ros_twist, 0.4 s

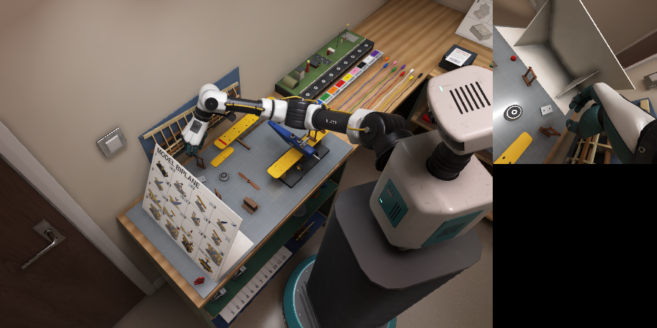R 494 -528 1018, 13 -8 -99, 70 71 3, 21, tips 15 29 124, 23 65 125, 6 65 125, -10 40 66, -22 39 59. Base. Camera 493 294 2071, -12 -55 -82, -96 27 -4

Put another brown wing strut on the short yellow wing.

twist: {linear: {x: 0.000, y: -0.064, z: -0.108}, angular: {x: -0.02, y: 0.08, z: -0.17}}
gripper: {position: 0.021}
thumb: {thumb_x: 0.000, thumb_y: 0.000, thumb_z: 0.000}
index: {index_x: 0.000, index_y: 0.000, index_z: 0.000}
middle: {middle_x: 0.000, middle_y: 0.000, middle_z: 0.000}
ring: {ring_x: 0.000, ring_y: 0.000, ring_z: 0.000}
little: {little_x: 0.000, little_y: 0.000, little_z: 0.000}
cmd_vel: {linear: {x: 0.000, y: 0.000}, angular: {z: 0.000}}
